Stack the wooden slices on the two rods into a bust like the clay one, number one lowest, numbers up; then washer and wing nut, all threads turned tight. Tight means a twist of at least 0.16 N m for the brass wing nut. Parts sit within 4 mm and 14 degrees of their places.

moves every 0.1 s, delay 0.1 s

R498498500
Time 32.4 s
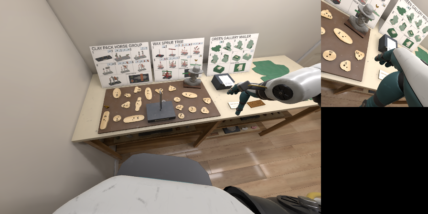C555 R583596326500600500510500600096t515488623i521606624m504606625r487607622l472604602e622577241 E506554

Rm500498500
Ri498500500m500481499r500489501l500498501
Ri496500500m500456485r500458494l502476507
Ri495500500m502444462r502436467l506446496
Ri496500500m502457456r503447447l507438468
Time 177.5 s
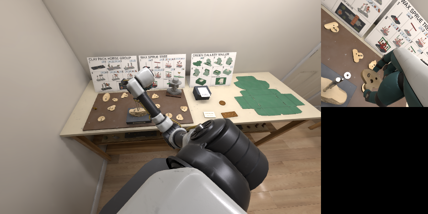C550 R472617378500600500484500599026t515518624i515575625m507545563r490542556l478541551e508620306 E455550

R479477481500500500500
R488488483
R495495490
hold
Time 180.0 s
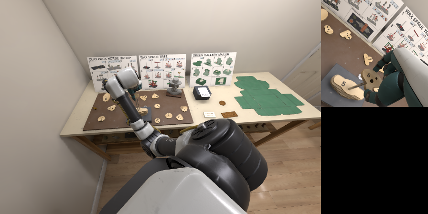C550 R460613368500600500485500599026t514518624i515575625m507545563r490543556l478542551e493620295 E455550

hold
hold
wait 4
R501504499500500504500t500509499i501490499
R502509499499499508500t500507499i501492499
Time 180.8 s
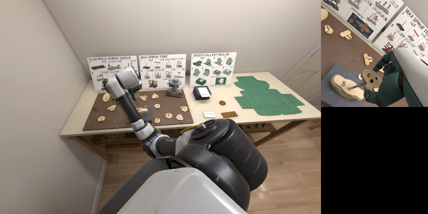C550 R460614368498600500485500599026t514518624i515575625m507545563r490543556l478542551e494621295 E455550

R504509499498499513500t500506499i501493499m500500501
R504503499497500517500i501494499r500500501l500500501
R504500500497500519500t500505500m500500502r500500502
R503499499497500519500i501495500m500500502l501499502
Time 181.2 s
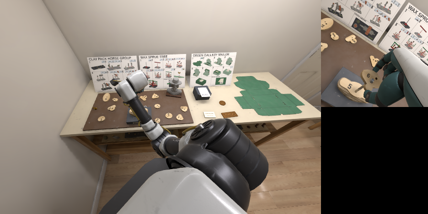C550 R461616368477597496485500599027t514517624i515575625m507545564r490542557l478542552e508625298 E455550

R503500499497500520500m500500502r500499502
R503500499497500520500i500496500m500499502
R503500499497500519500t501505499r500499502l500500501
R502500498498500517500m500500502
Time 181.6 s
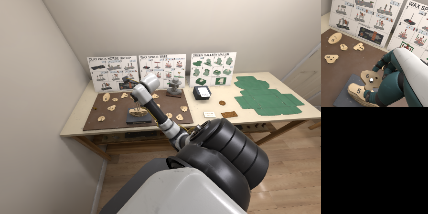C550 R461617368453588492485500599027t514517624i515575626m507544566r490541559l479541553e531626302 E455550

R500499498500500504500l500500501
R497497498501500491500
R495496498501500489500t500503500i501495499
hold
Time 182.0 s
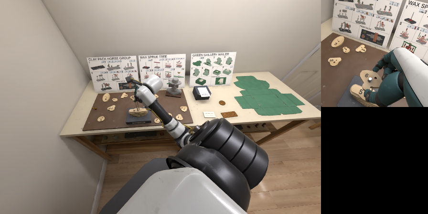C550 R460616368455589493485500599026t514519624i515575626m507544567r490541560l478540554e527626301 E455550

Rt501502500
hold
hold
R500500498500504499500
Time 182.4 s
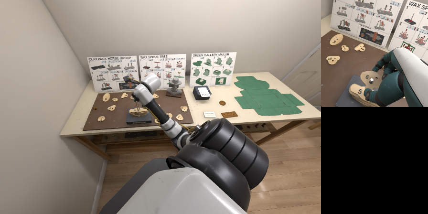C550 R461616368456589493484500599024t515520624i515574625m507544567r490541560l478540554e527626302 E455550

R499500497500507499500
R499502497500506500500t500501500
R500504497500503502500
R501506498500501503500
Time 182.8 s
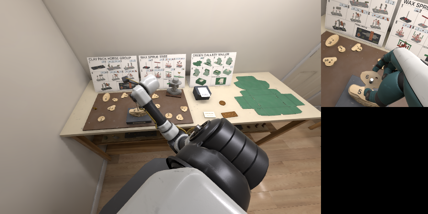C550 R461617368455589496491500600024t515521624i515575625m507544567r490541560l478540554e524627299 E455550

R501505498500500503500m500499501l501500501
R500503498
hold
R499500498
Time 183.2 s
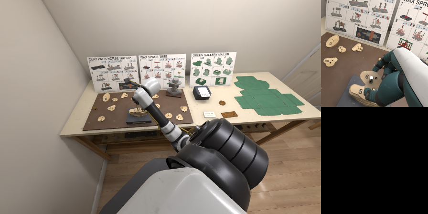C550 R461619368452588496492500600023t516521624i515575625m507543568r490541560l479540555e527628298 E455550

hold
hold
R499499499496500500500t500505499i501492499m500500499
R499499499492500499500t500508499i501489498m500501498r500501498l500500498
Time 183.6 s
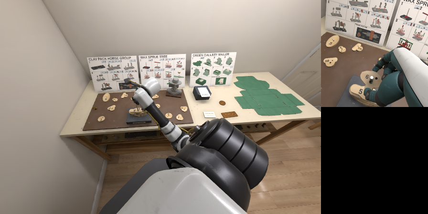C550 R461619368452588495492501600023t516521624i515575625m507543568r490541560l479540555e527628298 E455550

R499499500490500499500m500500497
R499502499490500499500t500507499i501487498m500500497r500501497
R499512499493500500500m500500497l500501498
R499525498r500501498
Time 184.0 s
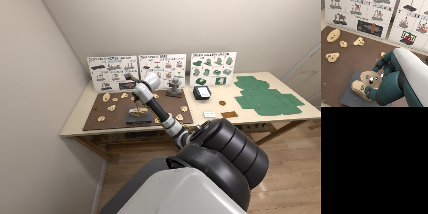C550 R460621368453587484492514599019t515524624i515573625m507544565r490542557l478541553e528625303 E455550

R500536497499500500500m500501498
R500539497i501489498l500501499
R500540497
R500540497t502508498
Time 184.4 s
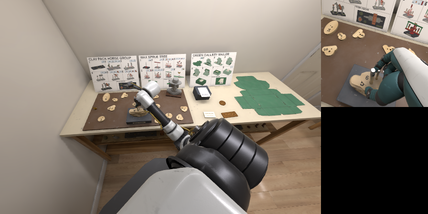C550 R460636368453586483492515598020t515524624i515573625m507545563r490543556l478542551e531628296 E455550

R500532498
R500522498t502506499i501492499
R500511498t500502500i500497500
Rt499499500i500501500
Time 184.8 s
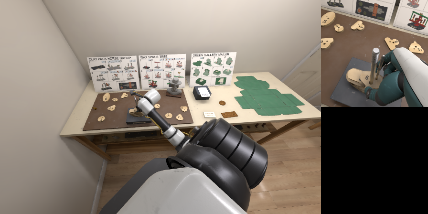C550 R460646368453586483492515599020t515524624i516573625m507545563r490543556l478542551e533630292 E455550

Rt499497500i500504500
Rt499494500i500505500
Rt500489500i500508500m500499505r500498503l501498503
Rt500489500i499507500m500498507r500497504l501497504
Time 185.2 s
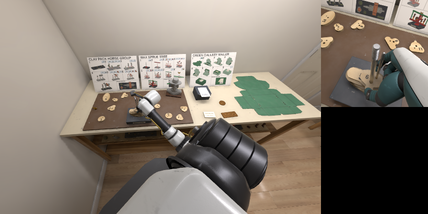C550 R461646368453586483492515599026t515520624i516577625m507545563r490543556l478542551e533630292 E455550

Rt500493500i499504500m500499509r500498507l500499503
Rt500498500i499499500l501498503
Rt500501501i500497500m500501504r500500504l501498503
Rl501498503
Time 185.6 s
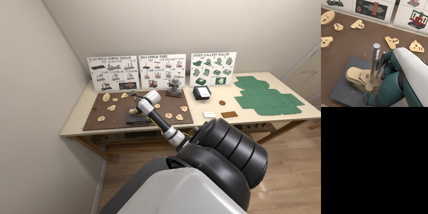C550 R461646368453586483492515598035t515512624i515581625m507543572r490540563l479539556e533630292 E455550

Rm500500502r500500502l500500502
Rr500500502
Rl500501501
Rl500501501
hold
R499499500l500500501
hold
